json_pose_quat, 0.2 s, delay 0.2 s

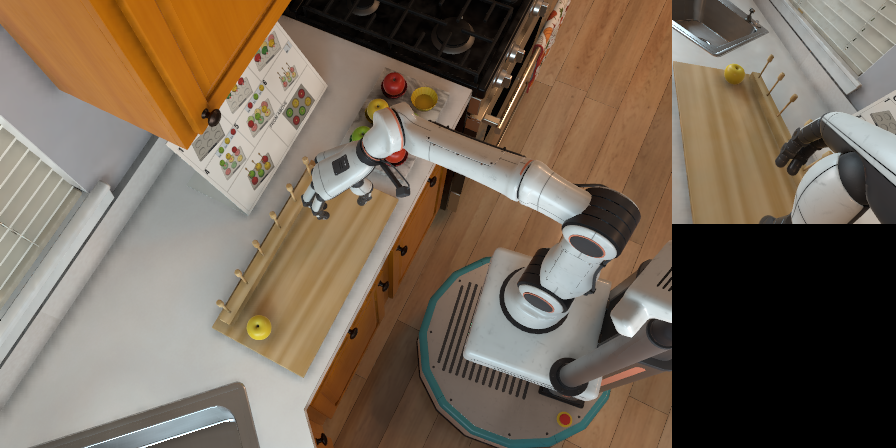R 556 -11 115, -1 0 -100, 84 55 -1, 68, tips 21 22 177, 34 111 178, 9 111 178, -14 57 94, -30 55 84. Base. Camera 274 475 1460, 19 -30 -93, -93 -35 -8
{"arm": {"position": [0.556, -0.011, 0.115], "rotation": [0.004, -0.476, -0.880, 0.001], "gripper": 0.068, "thumb": [0.021, 0.022, 0.177], "index": [0.034, 0.111, 0.178], "middle": [0.009, 0.111, 0.178], "ring": [-0.014, 0.057, 0.094], "little": [-0.030, 0.055, 0.084]}, "base": [0.000, 0.000, 0.000]}

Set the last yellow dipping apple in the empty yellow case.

{"arm": {"position": [0.585, 0.088, 0.115], "rotation": [0.001, -0.485, -0.875, -0.004], "thumb": [0.021, 0.021, 0.177], "index": [0.034, 0.110, 0.178], "little": [-0.030, 0.056, 0.084]}}
